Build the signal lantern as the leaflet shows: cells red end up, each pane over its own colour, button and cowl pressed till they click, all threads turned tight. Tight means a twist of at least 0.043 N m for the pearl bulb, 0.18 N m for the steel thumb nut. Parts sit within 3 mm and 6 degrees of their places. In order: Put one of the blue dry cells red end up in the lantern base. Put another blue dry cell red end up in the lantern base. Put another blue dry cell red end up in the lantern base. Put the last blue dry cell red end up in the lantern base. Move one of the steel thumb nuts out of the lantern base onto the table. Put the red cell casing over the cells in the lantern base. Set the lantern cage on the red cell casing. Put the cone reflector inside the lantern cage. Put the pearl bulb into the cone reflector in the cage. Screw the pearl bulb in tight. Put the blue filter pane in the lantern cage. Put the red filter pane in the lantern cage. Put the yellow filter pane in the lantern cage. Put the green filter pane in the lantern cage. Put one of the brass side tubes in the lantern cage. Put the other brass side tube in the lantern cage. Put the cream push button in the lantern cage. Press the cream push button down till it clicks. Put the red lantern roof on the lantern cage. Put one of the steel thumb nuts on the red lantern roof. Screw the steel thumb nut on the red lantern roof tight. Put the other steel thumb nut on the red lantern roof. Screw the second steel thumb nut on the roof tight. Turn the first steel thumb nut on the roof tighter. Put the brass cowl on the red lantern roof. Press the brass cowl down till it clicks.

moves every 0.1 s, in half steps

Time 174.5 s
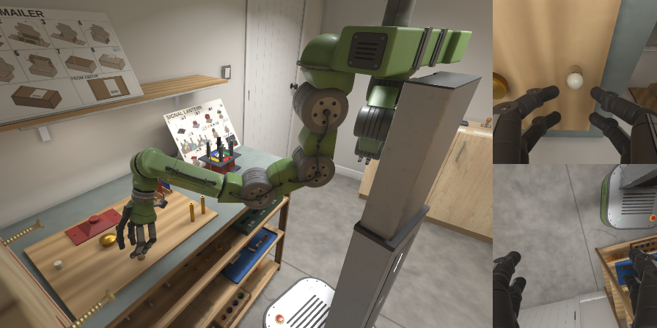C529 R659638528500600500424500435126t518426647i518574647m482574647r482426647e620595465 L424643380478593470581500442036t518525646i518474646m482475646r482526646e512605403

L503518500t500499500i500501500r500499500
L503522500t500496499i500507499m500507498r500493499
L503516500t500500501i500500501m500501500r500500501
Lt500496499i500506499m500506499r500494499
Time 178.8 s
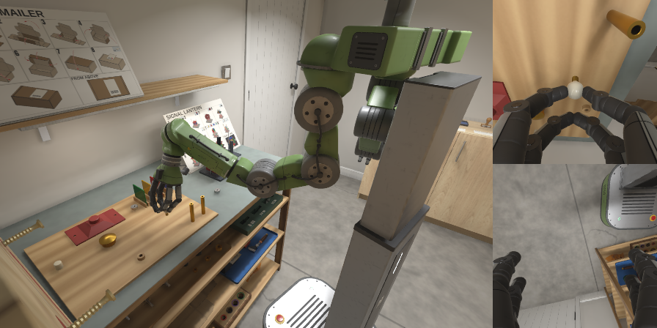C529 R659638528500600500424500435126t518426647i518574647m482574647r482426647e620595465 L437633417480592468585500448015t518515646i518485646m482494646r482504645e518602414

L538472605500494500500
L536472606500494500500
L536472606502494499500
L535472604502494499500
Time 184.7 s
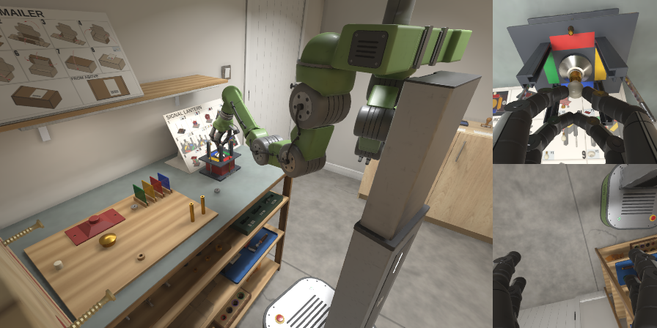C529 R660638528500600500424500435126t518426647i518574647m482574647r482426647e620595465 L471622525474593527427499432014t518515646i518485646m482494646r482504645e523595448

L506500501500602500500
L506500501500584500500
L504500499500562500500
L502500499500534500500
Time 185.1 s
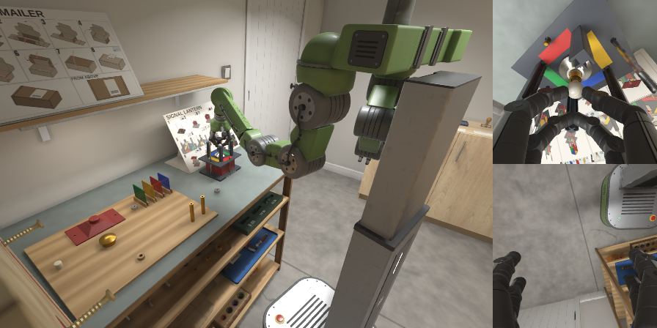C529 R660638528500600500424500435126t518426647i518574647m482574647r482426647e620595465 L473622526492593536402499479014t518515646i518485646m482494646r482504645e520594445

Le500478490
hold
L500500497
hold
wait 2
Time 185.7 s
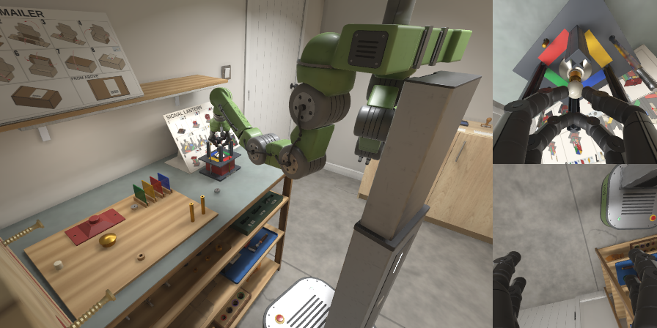C529 R660638528500600500424500435126t518426647i518574647m482574647r482426647e620595465 L473622526492593536402499481015t518516647i518485646m482493646r482505646e519592444

Lt500491497i500512496m500512495r500489495
Lt501500500i500501500m500501500r500499500
Lt500501500i500499500m500499500r500501500
Lt500501500i500499500m500499500r500501500
Lt500502499i500498499m500498499r500502499
L500498497500498500500t500503500i500498500m500498500r500502500
L500490497500496500500t500508500i500492500m500489500r500512500
L499480498502490499500t500505500i500492500m500489500r500514501
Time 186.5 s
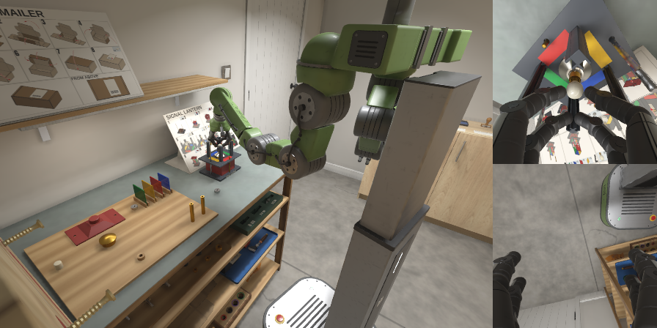C529 R659638528500600500424500435126t518426647i518574647m482574647r482426647e620595465 L473622526492593536402499480023t518520647i518481646m482489646r482509646e519592444

L499474498502474499500t500502500i500495501m500490501
L499474498500456500500i500500501
L498478497500430500500
L494484495501410502500t500499500i500503500m500499500
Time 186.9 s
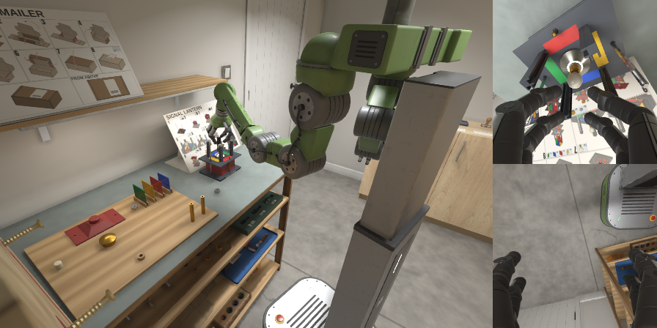C529 R659638528500600500424500435126t518426647i518574647m482574647r482426647e620595465 L472617525482593532413500451030t518522647i518477647m482479647r482521646e521591446

L495492494500398500500r500501500
L494498492500394500500
L495502491500392500500
L498508491500396500500
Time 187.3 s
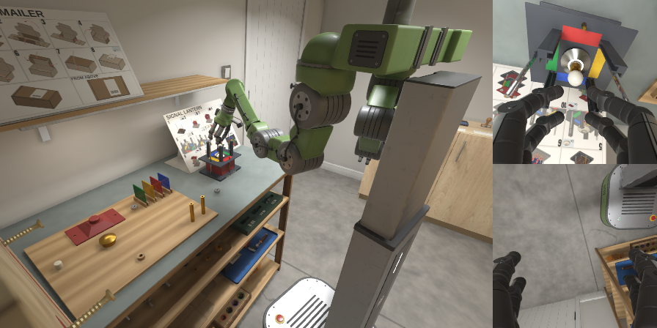C529 R660638528500600500424500435126t518426647i518574647m482574647r482426647e620595465 L470617523465593512468500405027t518521647i518478647m482479647r482521647e524590453

L501514492501414502500
L501520492501438502500
L500522493500464500500
L501520494500482500500
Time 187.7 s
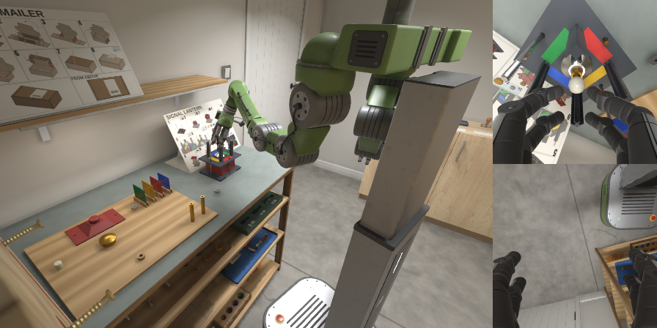C529 R660638529500600500424500435126t518426647i518574647m482574647r482426647e620595465 L470621522463593494515500401027t518521647i518479647m482479647r482521647e523587459

L499514496500492500500
hold
hold
Li500499500
Lt500497500i500503500m500503500r500497500
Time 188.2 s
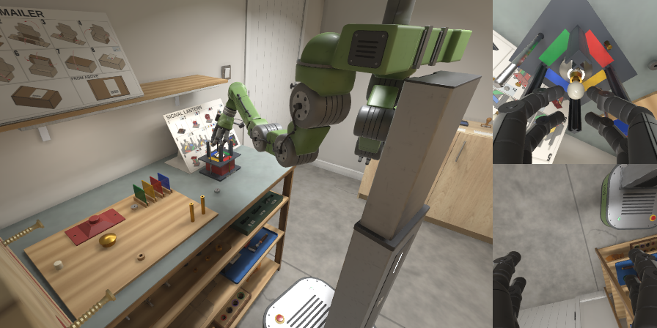C529 R660638528500600500424500435126t518426647i518574647m482574647r482426647e620595465 L470623522463593493519500402026t518521647i518479647m482479647r482521647e523588459

L500498497t500495500i500505500m500505500r500495500
L500498497500502500500t500495500i500505500m500505500
L500498497500506500500t500495500i500505500m500505500r500495500
L500498497500510500500t500499499i500502499m500502499r500498499
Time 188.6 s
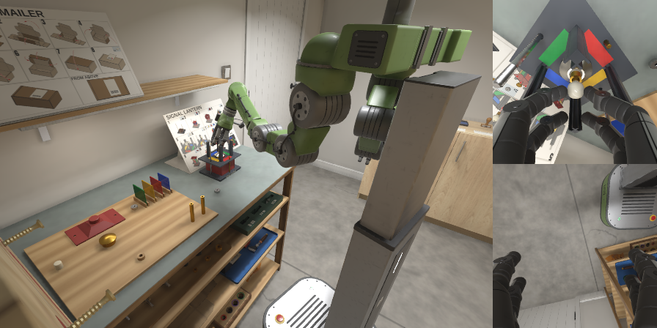C529 R660638528500600500424500435126t518426647i518574647m482574647r482426647e620595465 L470622522463593494516500401018t519517647i518483647m482484647r482516647e523588459

L500500497500522500500t500493497i500510496m500510496r500491496
L500500500499540498500t500487494i500519491m500517492r500483492
L501500504500570497500t500485493i500523489m500520490r500481491
L502498506502596499500t500486494m500513494
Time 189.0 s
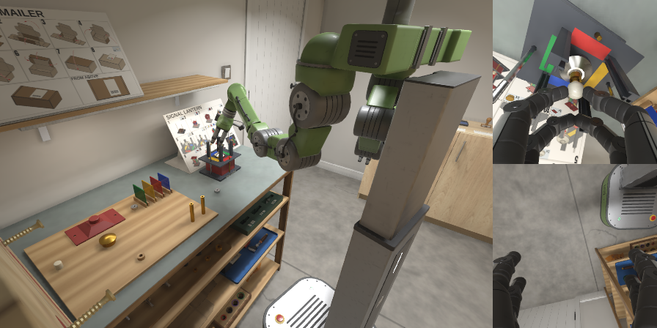C529 R660638529500600500424500435126t518426647i518574647m482574647r482426647e620595465 L470623523464593507479500402014t519515646i518485646m482495642r482506642e524591455

L504498505500608500500t500485494i500522490m500512495r500489495
L506498505500610500500m500511495
L506498505500612500500
L508498504500608500500
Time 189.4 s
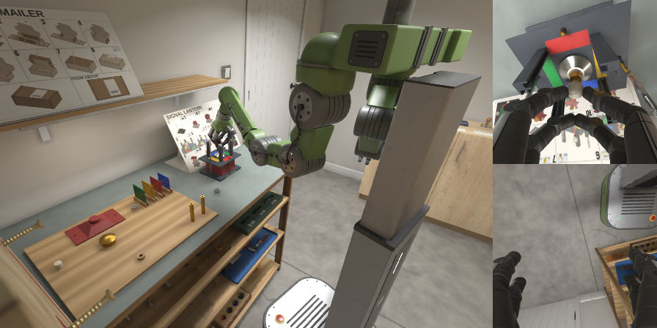C529 R660638528500600500424500435126t518426647i518574647m482574647r482426647e620595465 L471623525480593530416499446014t519515646i518485646m482495642r482506642e522595447

L507498502500590500500
L506498501502566499500
L504498499502536499500
hold
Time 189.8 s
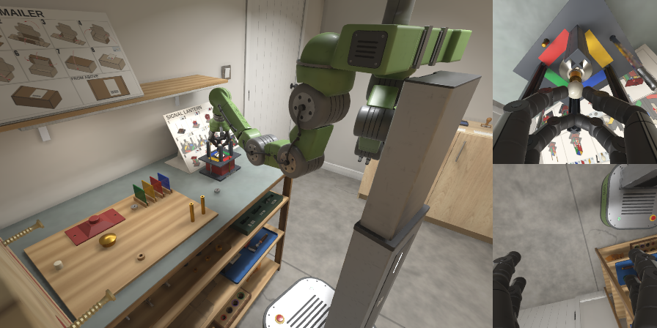C529 R659638528500600500424500435126t518426647i518574647m482574647r482426647e620595465 L473623526494593536402500482014t519515646i518485646m482495642r482506642e519594445

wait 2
Lt500492498i500512496m500506498r500494498
Lt500499500i500501500m500501500r500499500
Lt500501500i500499500m500499500r500501500
L500498497500498500500t500501500i500499500m500499500r500501500
L500490497500496500500t500502499i500498499m500498499r500502499
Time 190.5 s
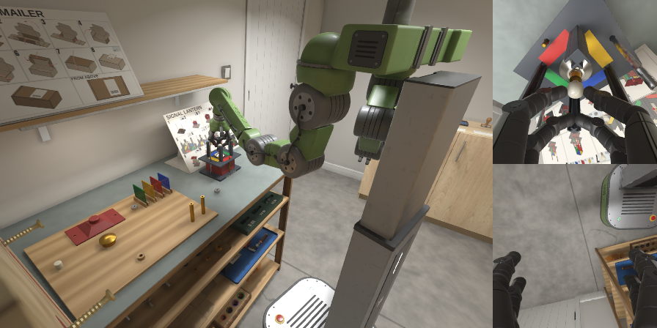C529 R660638528500600500424500435126t518426647i518574647m482574647r482426647e620595465 L473622526493593536402500481019t519517647i518483647m482493643r482508643e519594445

L500480497500490500500t500502500i500498500m500497500r500503500
L499474498500476500500t500503499i500497499m500496500r500504500
L498476497500456500500t500502500i500497500m500491502r500508502
L496480495501430502500t500502500m500490503r500509503
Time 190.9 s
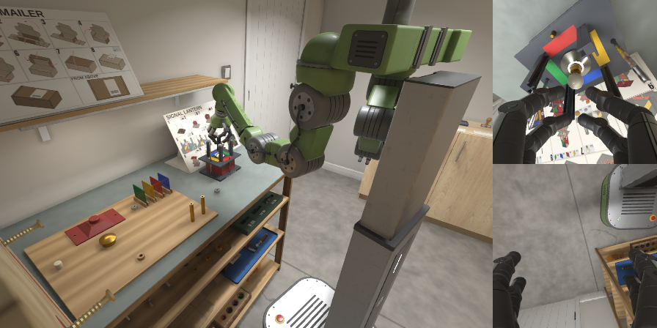C529 R659638528500600500424500435126t518426647i518574647m482574647r482426647e620595465 L472618526485593534408500460024t519520646i518480646m482487644r482514643e519593446

L494488492501408502500i500498501m500491503r500508503
L494494492500396500500m500494502r500506502
L494498492500392500500m500496501
L497500492500392500500r500502501
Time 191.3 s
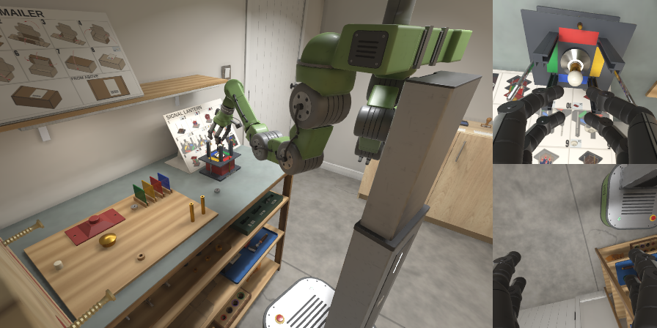C529 R660638528500600500424500435126t518426647i518574647m482574647r482426647e620595465 L470617524466593515459500409026t519521646i518479647m482480646r482520646e523592451

L498508491500396500500
L500512490500414500500
L500520490500436500500
L500522493501462502500
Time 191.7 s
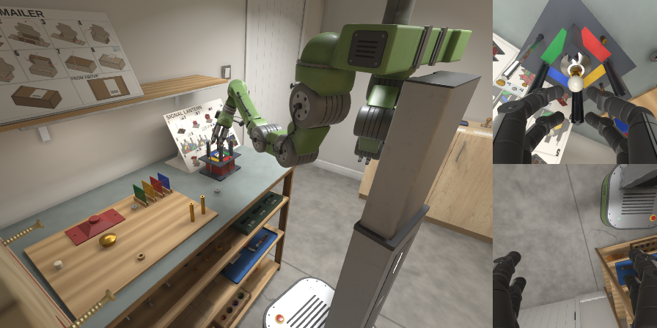C529 R660638529500600500424500435126t518426647i518574647m482574647r482426647e620595465 L470620522463593495514500401026t519521646i518479647m482479646r482521647e523588458

L501522494501482502500
L502512496500494500500
L500504497
L500500497500500500500
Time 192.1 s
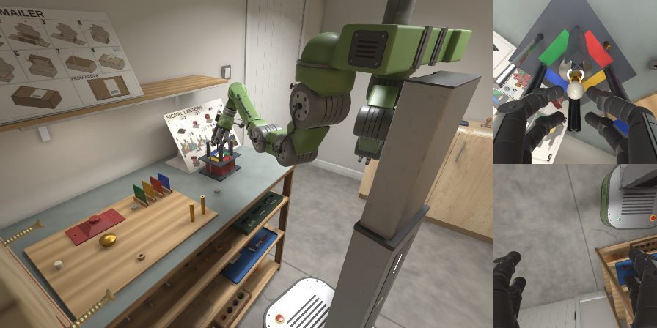C529 R660638528500600500424500435126t518426647i518574647m482574647r482426647e620595465 L470623522463593493519500402026t519521646i518479647m482479646r482521647e523589459

L500500497
Lt500498500i500503500m500502500r500497500
L499498498t500496500i500505500m500504500r500495500
L498498497500502500500i500505500r500495500
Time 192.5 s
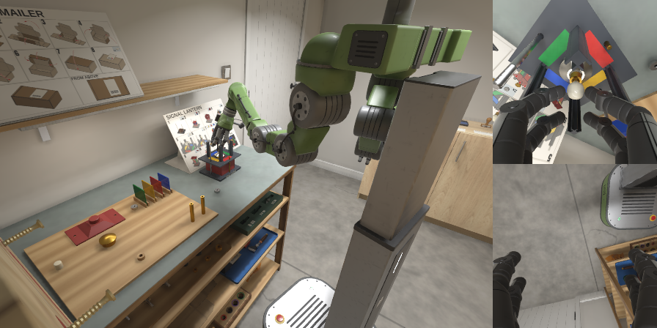C529 R660638528500600500424500435126t518426647i518574647m482574647r482426647e620595465 L470623522463593493518500402021t519518646i518482647m482481646r482518647e523589459

L499498496500506500500t500496500i500505500m500504500r500495500
L500500497500510500500t500501500i500504500m500504500r500496500
L500500500500522500500t500499500i500504499r500497499
L500500500500540500500t500494498i500512495m500509497r500490496
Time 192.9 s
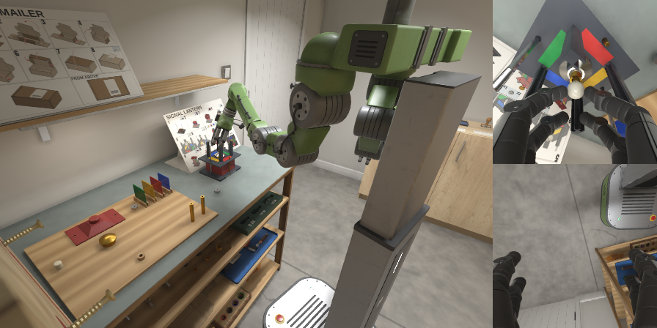C529 R660638528500600500424500435126t518426647i518574647m482574647r482426647e620595465 L469623522462593497507500400018t519518646i518484647m482485646r482514646e523590458

L501500502500570500500t500487495i500518492m500515493r500484492
L501500504500594500500t500485494i500522490m500518491r500482491
L504498505500608500500t500485494i500522490
L506498505500610500500t500485494i500523490m500512495r500488495
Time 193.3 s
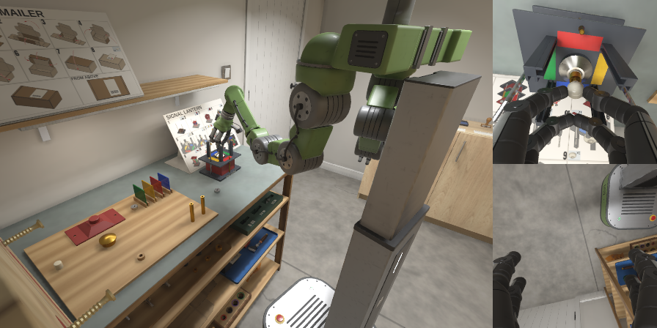C529 R660638528500600500424500435126t518426647i518574647m482574647r482426647e620595465 L470623524469593521444499417015t519516646i518485646m482493642r482505642e524596450

L506500505500610500500
Re500502500 L505500504500606500500t500485494e479492476
L506498501502590499500
L506500501500566500500
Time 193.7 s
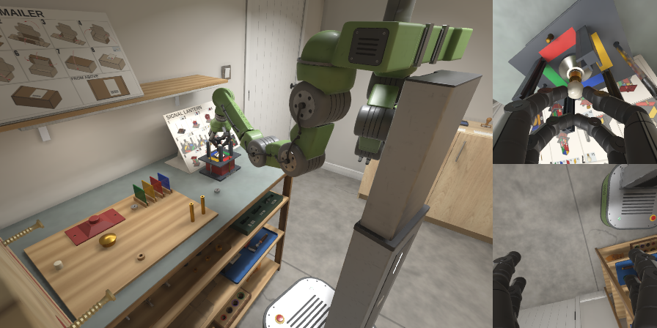C529 R660638528500600500424500435126t518426647i518574647m482574647r482426647e620596465 L472623526489593536404500472015t519515646i518485646m482493643r482504643e520595445

L504500499500536500500
L502498499
Lt500486494i500522490m500511495r500490495
hold
Lt500490496i500516493m500508496r500493496
Lt500497499i500506498m500503499r500497499
Lt500501500i500499500m500499500r500501500
Lt500501500i500499500r500501500
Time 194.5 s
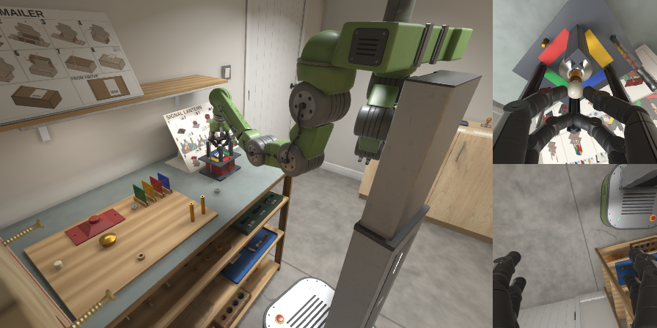C529 R660638528500600500424500435126t518426647i518574647m482574647r482426647e620596465 L473623526493593537402500482018t519517646i518483647m482492644r482506643e519594445

Lt500502500i500498500m500498500r500502500
L500490497500496500500t500502500i500498500m500498500r500502500
L500480497500490500500t500505500i500496500m500493501r500507501
L499474498500474500500t500504500m500491502r500511502
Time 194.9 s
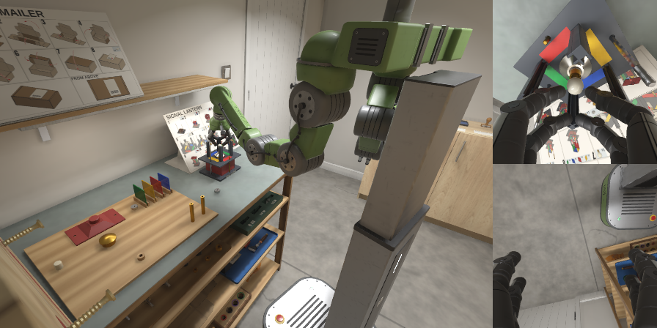C529 R659638528500600500424500435126t518426647i518574647m482574647r482426647e620596465 L472621526491593536403500477024t519520646i518480647m482488644r482510643e519594445

L498474497500456500500t500502500m500491502r500511503
L496478495500430500500m500493502r500508502
L494486492500408500500r500505502
L494494492500396500500m500497501r500503501
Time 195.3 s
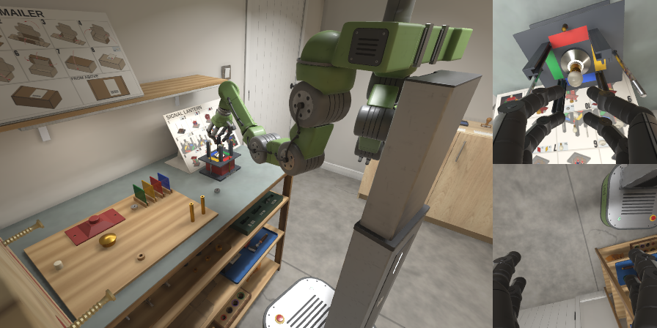C529 R660638528500600500424500435126t518426647i518574647m482574647r482426647e620596465 L471617525474593527428500430027t519522646i518479647m482480646r482520646e521593448

L495498491501394502500
L498504491500394500500
L498506491500398500500r500501500
L498512491500414500500
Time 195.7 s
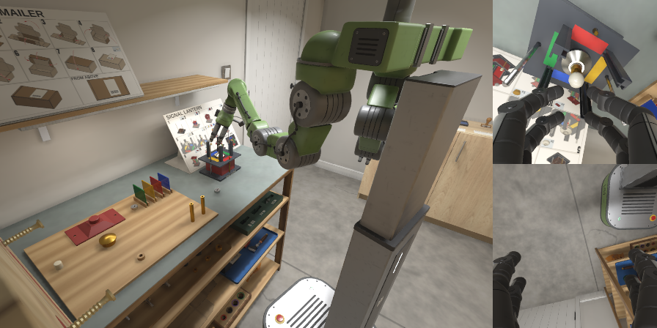C529 R660638528500600500424500435126t518426647i518574647m482574647r482426647e620596465 L470618523463593503493500400027t519522646i518479647m482479647r482521647e523590456

L500520490498436501500
L501524492500462500500
L501522494500482500500
L499512496501494502500
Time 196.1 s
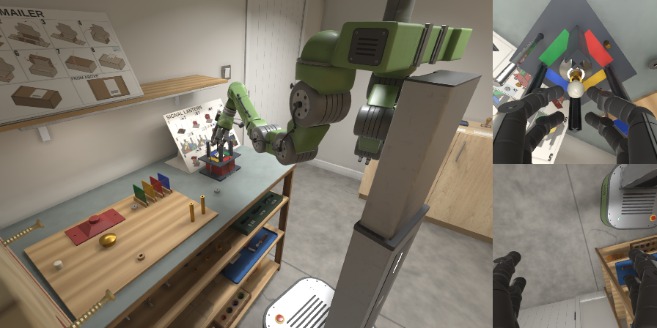C529 R660638528500600500424500435126t518426647i518574647m482574647r482426647e620596465 L470623522463593493518500402027t519522646i518479647m482479647r482521647e523589459

L500504497
L500500497500500500500
hold
hold
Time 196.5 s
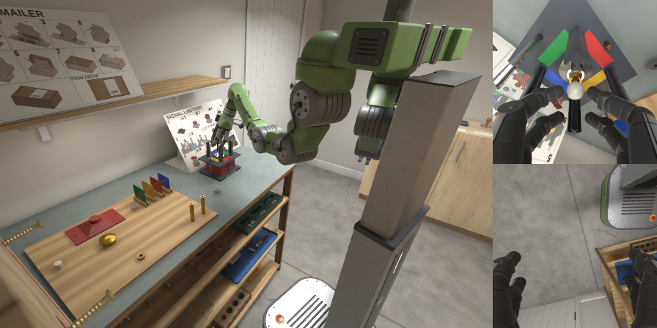C529 R660638528500600500424500435126t518426647i518574647m482574647r482426647e620596465 L470623522463593493518500402027t519522646i518479647m482479647r482521647e523589459

Lt500498500i500503500m500503500r500497500
L500498497502502499500t500496500i500505500m500505500r500495500
L500498497502504499500t500496500i500505500
L500498497502510499500t500496500i500505500m500505500r500495500
L500498500500524500500t500496500i500504500m500504500r500496500
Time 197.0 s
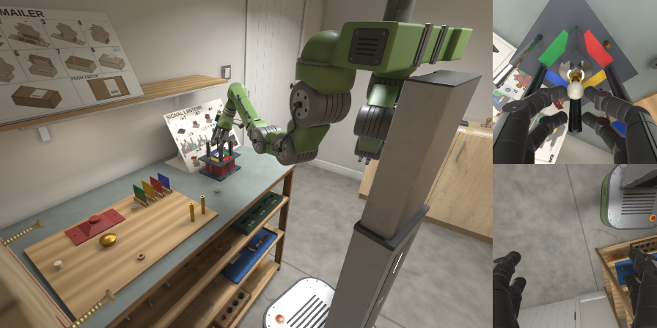C529 R660638528500600500424500435126t518426647i518574647m482574647r482426647e620596465 L470623522463593495515500401019t519518646i518483647m482484647r482517647e523590459

L500498500500540500500t500498499i500504498m500503499r500497499
L500500503500568500500t500493497i500513495m500511496r500489496
L502500506500594500500t500487494i500521490m500518491r500482491
L504500505500608500500t500485494i500523490m500519491r500481491
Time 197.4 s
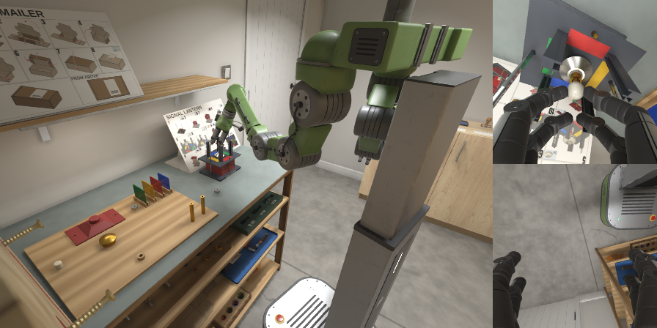C529 R660638528500600500424500435126t518426647i518574647m482574647r482426647e620596465 L470623523465593511470500405016t519516646i518485646m482493643r482507643e524594453

L505498504500610500500t500484493m500514493r500486493
L505498504500610500500i500522490
L507498502502606499500
L507498502503588500500t500485494i500523490
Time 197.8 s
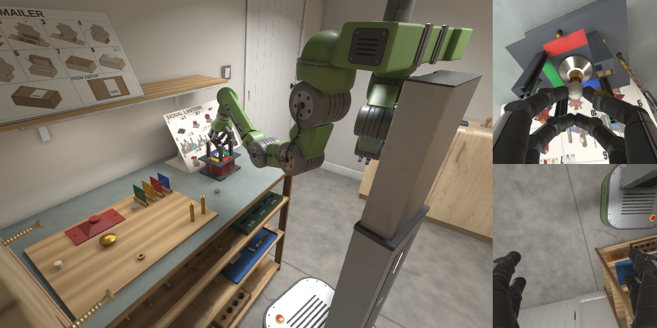C529 R660638528500600500424500435126t518426647i518574647m482574647r482426647e620596465 L472623525483593532412500453014t519516646i518485646m482495643r482506643e521597446

L506498501501566502500
L504498499500536500500
L502498499500514500500
hold
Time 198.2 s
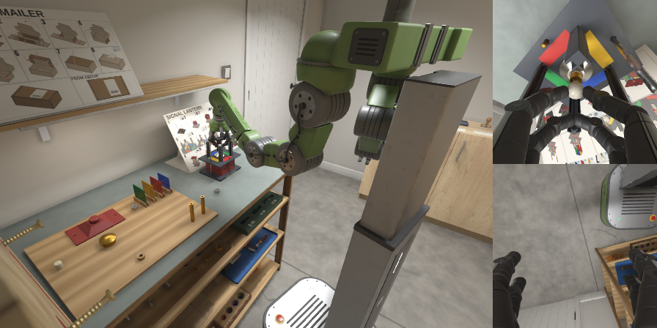C529 R659638528500600500424500435126t518426647i518574647m482574647r482426647e620596465 L473623526493593537402500482014t519516646i518485646m482495643r482506643e518595445

hold
Lt500489496i500517493m500509496r500491496
Lt500496499i500506498m500503499r500497499
Lt500501500i500499500m500499500r500501500
L500498497500498500500t500501500i500499500m500499500r500501500
L500490497500494500500t500502500i500499500m500498500r500502500
L500482497500490500500t500502500i500498500m500498500r500502500
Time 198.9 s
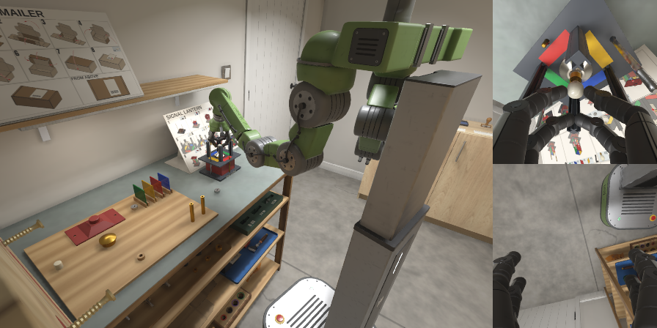C529 R659638528500600500424500435126t518426647i518574647m482574647r482426647e620596465 L472622526493593537402500480019t519518646i518483647m482493643r482508643e518595445

L499474498500476500500t500504500i500496500m500496500r500504500
L498474497500458500500t500502500m500492502r500508502
L496480495500430500500i500497500m500490503r500510503
L494488492500408500500t500501500m500491503r500509503
